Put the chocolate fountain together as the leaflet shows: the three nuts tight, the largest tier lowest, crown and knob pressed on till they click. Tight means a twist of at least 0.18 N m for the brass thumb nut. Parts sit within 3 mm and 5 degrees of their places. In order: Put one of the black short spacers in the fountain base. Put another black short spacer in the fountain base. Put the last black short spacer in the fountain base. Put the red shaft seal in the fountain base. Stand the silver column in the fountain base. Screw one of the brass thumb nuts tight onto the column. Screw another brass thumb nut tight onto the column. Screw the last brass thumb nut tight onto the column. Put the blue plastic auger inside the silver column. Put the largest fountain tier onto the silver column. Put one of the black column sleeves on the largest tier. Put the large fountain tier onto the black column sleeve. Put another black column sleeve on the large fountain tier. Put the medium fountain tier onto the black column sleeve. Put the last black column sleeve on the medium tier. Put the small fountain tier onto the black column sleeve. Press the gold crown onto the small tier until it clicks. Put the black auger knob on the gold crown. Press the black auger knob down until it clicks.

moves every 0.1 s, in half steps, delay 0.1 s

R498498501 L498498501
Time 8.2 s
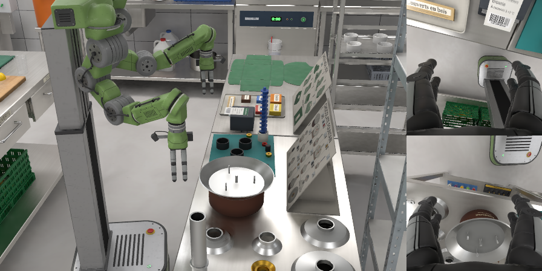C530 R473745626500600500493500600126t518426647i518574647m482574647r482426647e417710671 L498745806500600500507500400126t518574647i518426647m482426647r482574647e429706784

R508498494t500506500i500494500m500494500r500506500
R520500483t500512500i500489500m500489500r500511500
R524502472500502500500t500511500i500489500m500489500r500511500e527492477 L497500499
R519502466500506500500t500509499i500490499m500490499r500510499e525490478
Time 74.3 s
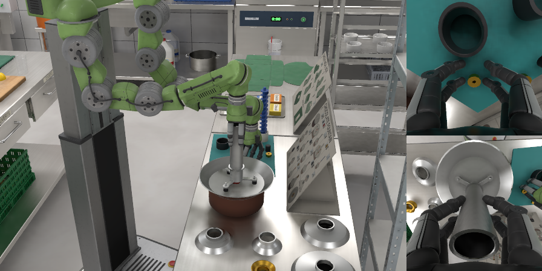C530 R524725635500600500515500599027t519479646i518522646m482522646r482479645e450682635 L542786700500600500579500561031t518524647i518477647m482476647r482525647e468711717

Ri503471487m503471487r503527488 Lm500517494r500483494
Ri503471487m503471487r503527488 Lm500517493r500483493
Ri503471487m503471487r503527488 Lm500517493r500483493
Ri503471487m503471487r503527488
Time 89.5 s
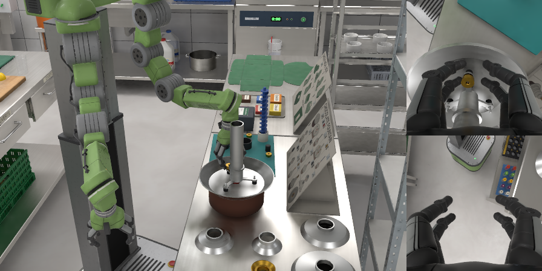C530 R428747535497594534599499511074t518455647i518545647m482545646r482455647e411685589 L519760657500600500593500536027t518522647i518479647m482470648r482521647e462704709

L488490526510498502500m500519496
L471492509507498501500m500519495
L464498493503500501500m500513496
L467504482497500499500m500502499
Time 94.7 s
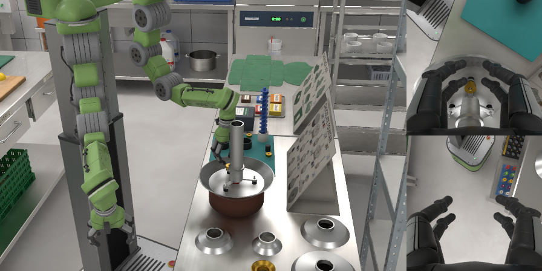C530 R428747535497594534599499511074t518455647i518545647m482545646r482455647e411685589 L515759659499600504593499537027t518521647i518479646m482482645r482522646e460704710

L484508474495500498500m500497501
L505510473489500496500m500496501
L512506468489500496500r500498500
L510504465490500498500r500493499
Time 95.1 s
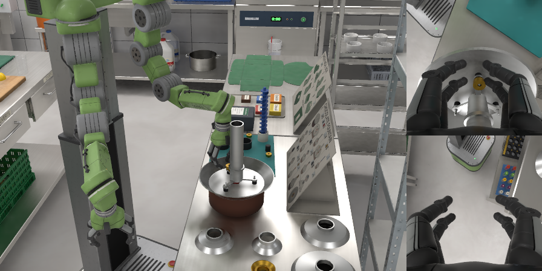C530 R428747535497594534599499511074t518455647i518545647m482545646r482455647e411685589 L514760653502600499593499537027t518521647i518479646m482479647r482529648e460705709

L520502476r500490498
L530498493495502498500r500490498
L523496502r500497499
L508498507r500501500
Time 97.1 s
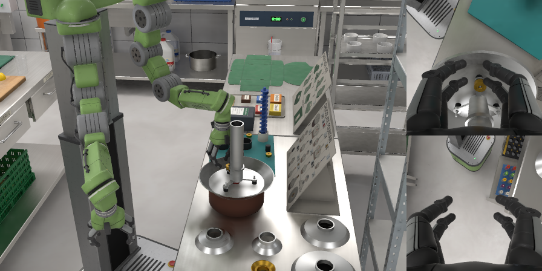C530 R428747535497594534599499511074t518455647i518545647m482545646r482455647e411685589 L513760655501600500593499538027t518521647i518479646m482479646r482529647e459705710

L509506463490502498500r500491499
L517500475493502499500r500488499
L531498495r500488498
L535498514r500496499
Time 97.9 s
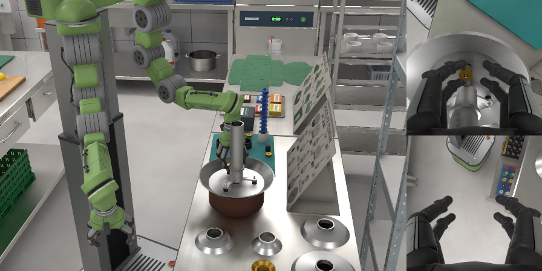C530 R428748535497594534599499510074t518455647i518545647m482545646r482455647e411685589 L521760653501600497593500537027t518522647i518479646m482472648r482521646e463705708

L487492543512500503500m500507498r500501500
L479490532511500504500m500512497
L469492510m500514497
L464498493m500508498
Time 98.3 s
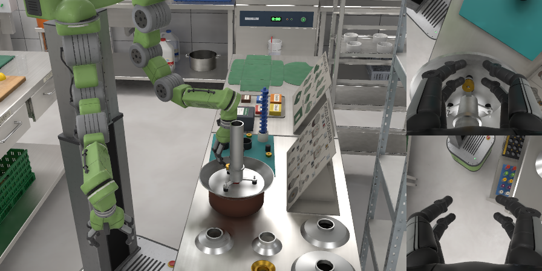C530 R428747535497594534599499511074t518455647i518545647m482545646r482455647e411685589 L516758659499600503593500537027t518521647i518479646m482479646r482522646e461704710

L467504480500500500500m500501500
L486508474495500498500m500497501
L507510472489500496500
L512506464488500497500
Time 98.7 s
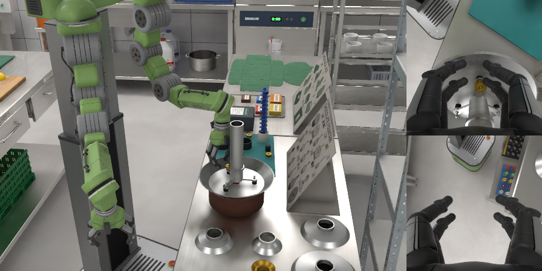C530 R428747535497594534599499511074t518455647i518545647m482545646r482455647e411685589 L513760655501600501592499538027t518522647i518479646m482479646r482527647e459705710

L511502457490502498500r500493499
L521500473493502499500r500488498
L530498493r500488498
L519496509r500496499
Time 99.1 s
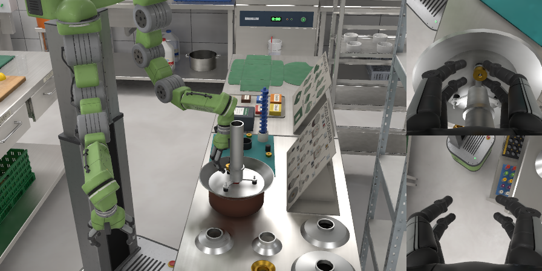C530 R428748535497594534599499511074t518455647i518545647m482545646r482455647e411685589 L518761649501600496593500537027t518522647i518479646m482479646r482520646e463705707

L502498519r500501500
L491500528503502501500
L489500529505498502500
L491500518505486502500
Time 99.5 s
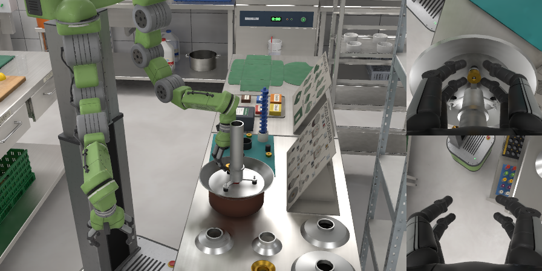C530 R428747535497594534599499511074t518455647i518545647m482545646r482455647e411685589 L517761654501600497593500538027t518522647i518479646m482479646r482520646e461705709

L494498505505472502500
L495498498503464503500
L495498498501462502500
L494500501500462500500
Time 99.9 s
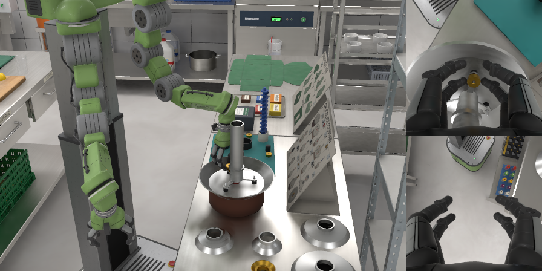C530 R428748535497594534599499511074t518455647i518545647m482545646r482455647e411685589 L516760653500600500581500559027t518522647i518479646m482479646r482521646e461704708

L494500501500462500500
L495498498500462500500
L495498498500464500500
L497498499499478498500
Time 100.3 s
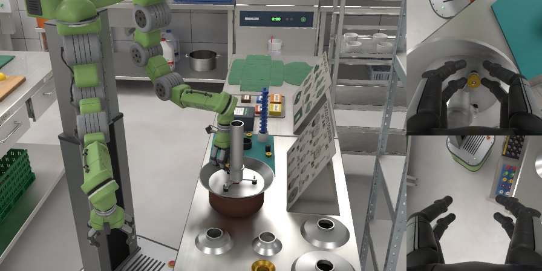C530 R428747535497594534599499511074t518455647i518545647m482545646r482455647e411685589 L515760653500600500560500580027t518522647i518479646m482479646r482521646e461703708

L500500500500492500500
L499500503
hold
Lt500498500i500502500m500502500r500499500
L500498504499506498500t500492500i500507500m500507500r500493500
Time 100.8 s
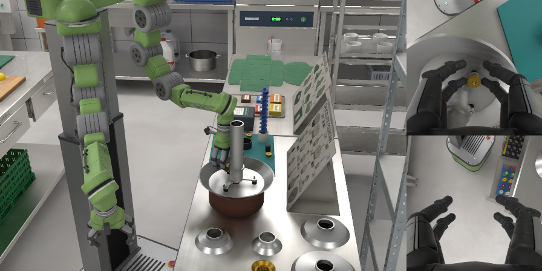C530 R428747535497594534599499511074t518455647i518545647m482545646r482455647e411685589 L515760653500600500557500582027t518521647i518479646m482479646r482521646e461702708

L501498506499516498500t500497499i500503499m500503499r500497499
L503500507500536500500t500489495i500517493m500517493r500483493
L506500508500554500500t500480489i500530484m500532483r500468483
L508498507500568500500t500473484i500538475m500543472r500457473
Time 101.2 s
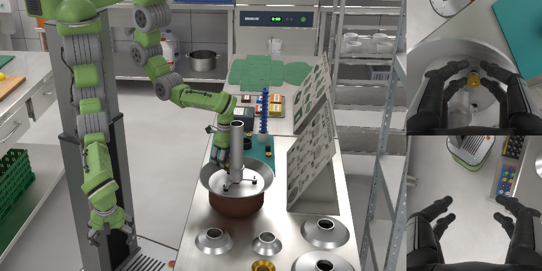C530 R428747535497594534599499511074t518455647i518545647m482545646r482455647e411685589 L515760653500600500572500569005t518512644i518490643m482481646r482518646e461703708

L509498509500576500500t500481489i500526482m500543473r500459474
L510498511500582500500t500487493i500518489m500536480r500465481
L509498509500584500500t500494496i500509495m500528486r500474487
L511498504500582500500t500500499i500501500m500519492r500483493
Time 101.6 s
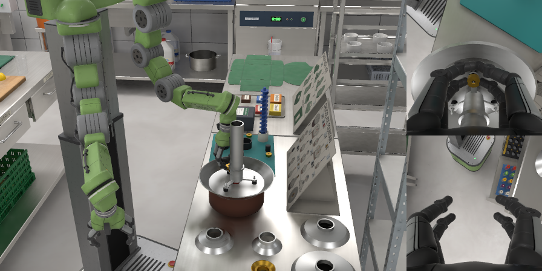C530 R428747535497594534599499511074t518455647i518545647m482545646r482455647e411685589 L518760654500600500598500518000t518507642i518497640m482482645r482516645e462705708

L510498502500576500500t500507502i500491503m500509497r500492497
L507498501499550498500t500511504i500485506m500502500r500499500
Lt500505502i500492503m500509497r500492497
Lt500489495i500514493m500527488r500474489
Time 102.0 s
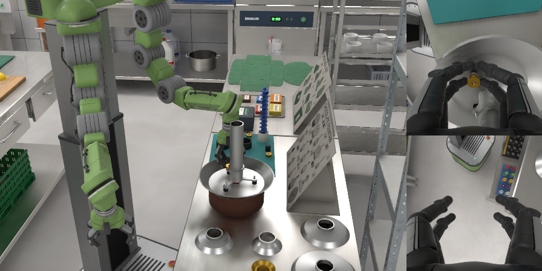C530 R428747535497594534599499511074t518455647i518545647m482545646r482455647e411685589 L520760654500600500597500474013t518516645i518487644m482481646r482518646e463706707

Lt500474486i500533478m500541475r500460476
L500500504500500500500t500476486i500532478m500543473r500458473
L501498506t500487492i500519487m500536479r500465480
Lt500502501i500500501m500517493r500484494
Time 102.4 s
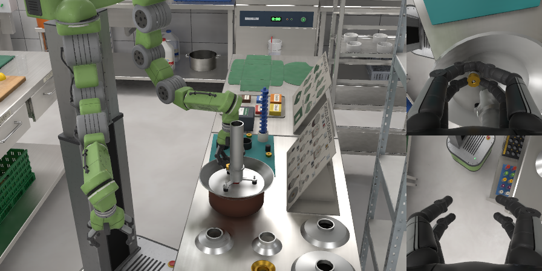C530 R428748535497594534599499511074t518455647i518545647m482545646r482455647e411685589 L519760654500600500596500473000t518507641i518497638m482483645r482516645e463706707

Lt500515505i500481507m500499500r500502500
L500496509t500517505i500478508m500495501r500506501
Lt500513504r500506501
Li500492502m500497501e505506496
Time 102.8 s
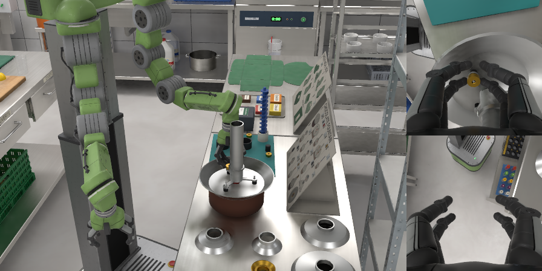C530 R428747535497594534599499511074t518455647i518545647m482545646r482455647e411685589 L520760655500600500596500473025t518522645i518481646m482479646r482521646e463706707

L498500501500492500500t500500501r500501501
L496500500500482500500t500499500m500499500
L492498502500458500500i500501500m500501500r500499500
L490498502500434500500m500501500
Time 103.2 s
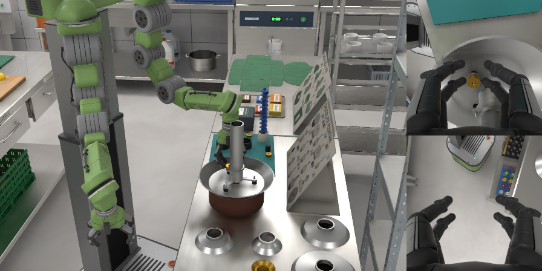C530 R428747535497594534599499511074t518455647i518545647m482545646r482455647e411685589 L519760655500600500599500484031t518523647i518476647m482477647r482523647e463706708

L486500502500418500500
L485502500500408500500t500499500e495496503
L486502498500406500500i500501500e496498500
L489500494498410501500
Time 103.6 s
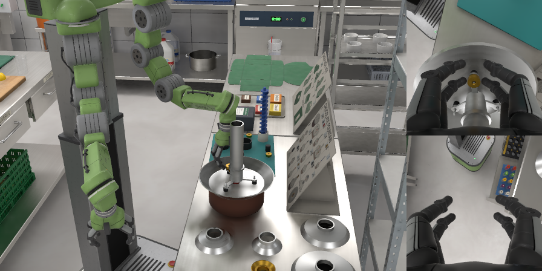C530 R428747535497594534599499511074t518455647i518545647m482545646r482455647e411685589 L516760654500600500589500546029t518523646i518477647m482478647r482522647e461705708

L493498494498430501500
L495500498500454500500
L496500500500476500500
hold
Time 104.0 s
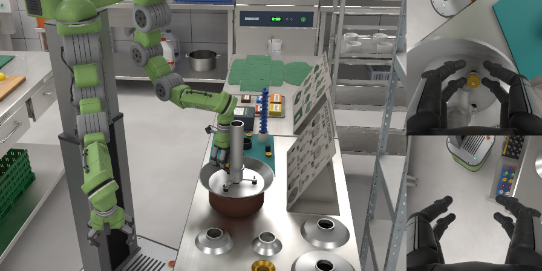C530 R428747535497594534599499511074t518455647i518545647m482545646r482455647e411685589 L515761653500600500559500581028t518522646i518478646m482478647r482522647e461703708

hold
L502498504500506500500t500499500i500501500m500502500r500498500
L502498504500516500500t500493500i500507500m500506500r500492500
L503500505500538500500t500489500i500510500
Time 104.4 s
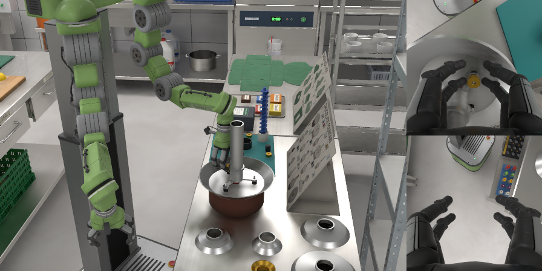C530 R428747535497594534599499511074t518455647i518545647m482545646r482455647e411685589 L515760653500600500561500580027t518522646i518478646m482479647r482521647e461703708

L506500508500556500500t500496500i500505500m500506500
L509498509500570500500t500496500i500505500m500500499r500500499
L509498509500578500500t500498499i500505498m500508497r500492497
L510500508500580500500t500488495i500517492m500522491r500478491
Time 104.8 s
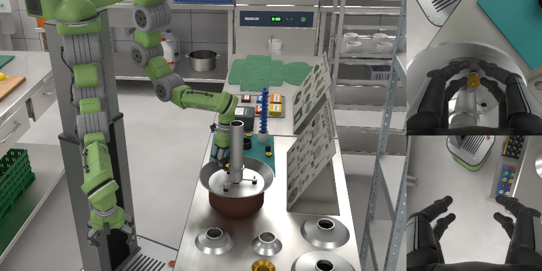C530 R428747535497594534599499511074t518455647i518545647m482545646r482455647e411685589 L516760654500600500589500545011t518514646i518486647m482480647r482519647e462705708

L511500506500582500500t500480489i500529483m500535482r500465482
L511498504500582500500t500477486i500531478m500542474r500459474
L510498502500574500500t500483490i500523485m500538478r500463478
L507498501497546499500t500491495i500513493m500529486r500471486
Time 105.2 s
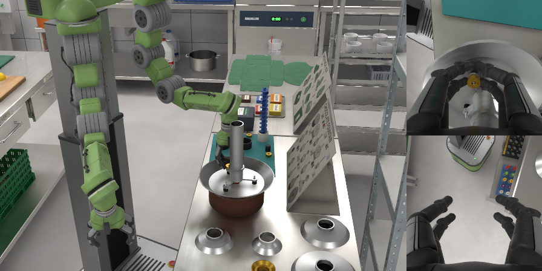C530 R428747535497594534599499511074t518455647i518545647m482545646r482455647e411685589 L519761655500600501599500487000t518506643i518497641m482483646r482516646e463706707

Lt500498498i500504498m500520492r500480492
Lt500505501i500494502m500510497r500490497
Lt500507502i500490504m500506498r500494498
hold
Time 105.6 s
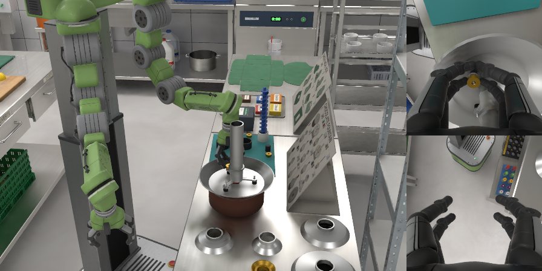C530 R428747535497594534599499511074t518455647i518545647m482545646r482455647e411685589 L520760654500600500597500474000t518510644i518494642m482482647r482517647e463706707

L499498503t500505501i500493502m500505498r500496498
L499496503t500508501i500491501m500500499r500502499
Lt500510501i500489501m500496499r500506499
Lt500508501i500490501m500495500r500506500
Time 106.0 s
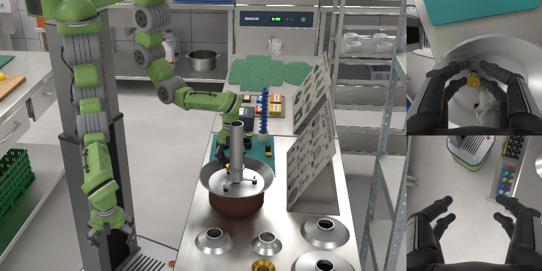C530 R428747535497594534599499511074t518455647i518545647m482545646r482455647e411685589 L520760654500600500596500474019t518519646i518483646m482480647r482519647e463706707

Li500494501
L499498503m500498500
L499494503
L499492503i500501500
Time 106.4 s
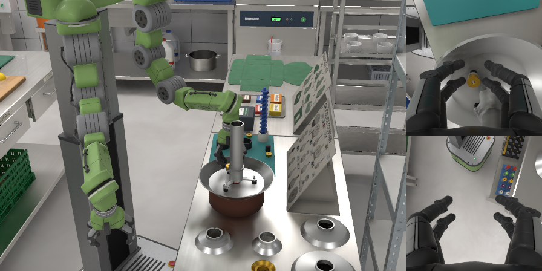C530 R428747535497594534599499511074t518455647i518545647m482545646r482455647e411685589 L520760655500600500596500474033t518524646i518475647m482476647r482524647e463706707

L499488503
L499482503
L499482503
L499486503
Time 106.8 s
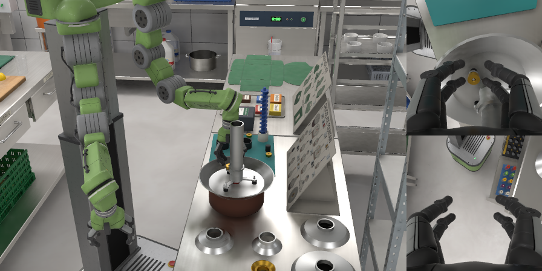C530 R428747535497594534599499511074t518455647i518545647m482545646r482455647e411685589 L520757654500600499596499474032t518524646i518476647m482476646r482524647e464705707

L499490503
hold
L499500503503500501500
hold
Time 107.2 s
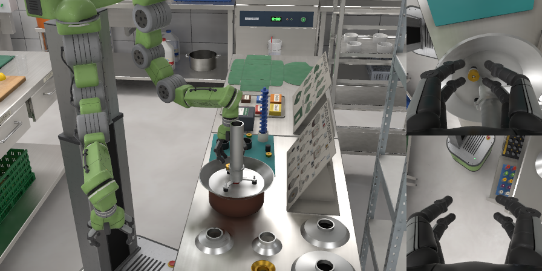C530 R428747535497594534599499511074t518455647i518545647m482545646r482455647e411685589 L520755655500600500596500474032t518524646i518476647m482476646r482524647e464704707

hold
L504484514499494498500
L510472526497482499500
L521472541498458501500
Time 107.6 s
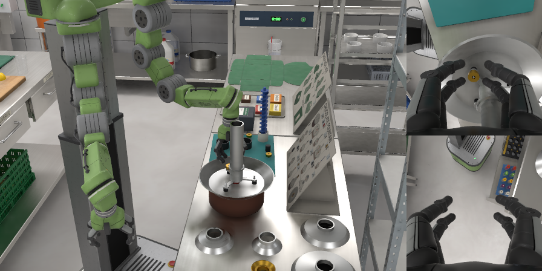C530 R428748535497594534599499511074t518455647i518545647m482545646r482455647e411685589 L521753656501600500597499477032t518524646i518476647m482476646r482524647e464704708

L535476557500434500500t500499500
L546484571500418500500
L553492581500408500500e516492515
L557504584500404500500e519496513
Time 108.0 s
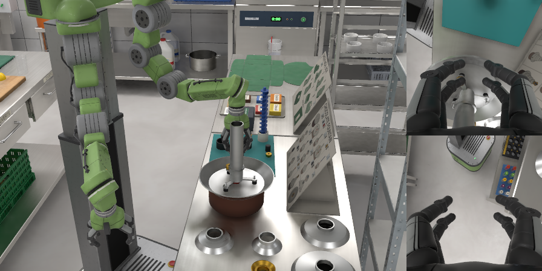C530 R428747535497594534599499511074t518455647i518545647m482545646r482455647e411685589 L529749669500600499596500529031t518524646i518476647m482476646r482524647e466701711

L558514583500404500500e522498514
L557528584500404500500e524500513
L557538580502404499500e527502512
L556546578502404499500e532502512
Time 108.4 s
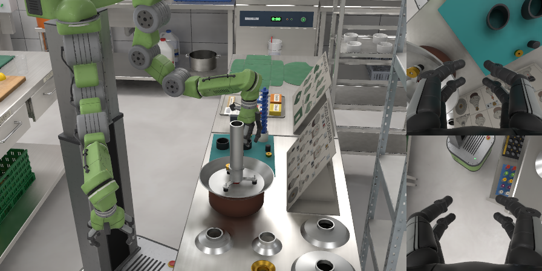C530 R428747535497594534599499511074t518455647i518545647m482545646r482455647e411685589 L542754687499600499551501586031t518524646i518476647m482476646r482524647e471701714

L554550574502404499500e535502513
Re502498499 L552554570501404497500e536504512
L550558565501406497500
L541558556501418497500
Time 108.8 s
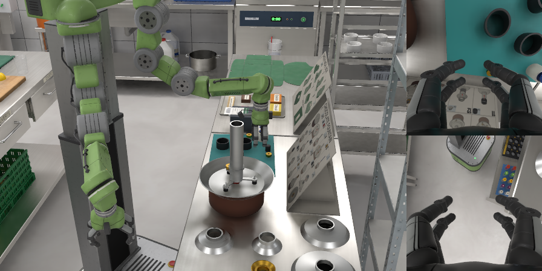C530 R428747535497594534599499511074t518455647i518545647m482545646r482455647e411685589 L554765702499600499481500598031t518524646i518476647m482476646r482524647e480701717

L531554543501434497500
L518546525501458497500
L506534508501482497500
L499518503
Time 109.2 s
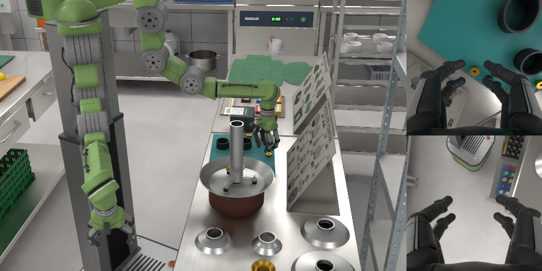C530 R428747535497594534599499511074t518455647i518545647m482545646r482455647e411685589 L560776710499600500442500581031t518523646i518476647m482476646r482524647e485701718

L498506501
hold
hold
hold
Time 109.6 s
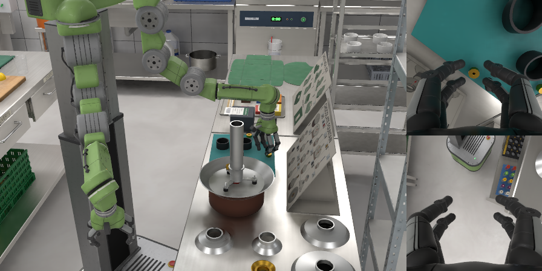C530 R428747535497594534599499511074t518455647i518545647m482545646r482455647e411685589 L560778710500600500442500581031t518523646i518476647m482476646r482524647e484702718

hold
L500498500
L499498498
hold
hold
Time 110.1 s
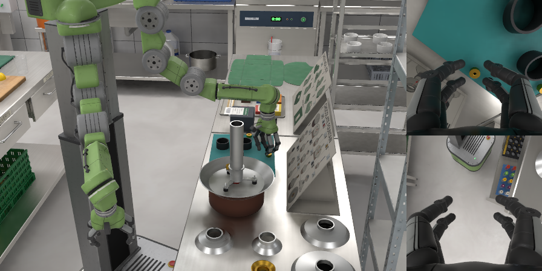C530 R428747535497594534599499511074t518455647i518545647m482545646r482455647e411685589 L560778709500600500442500581031t518523646i518476647m482476646r482524647e484702718

hold
L499514503
L499530503
L499534503
L499530503
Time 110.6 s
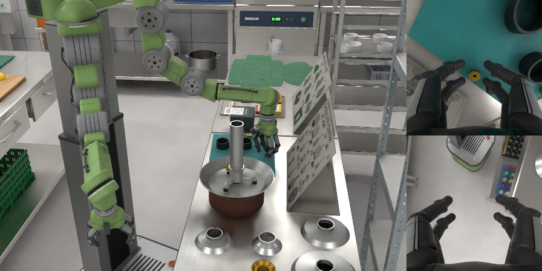C530 R428747535497594534599499511074t518455647i518545647m482545646r482455647e411685589 L560782709500600500442500581031t518523646i518476647m482476646r482524647e486703718

L498518501
L498504501
hold
hold
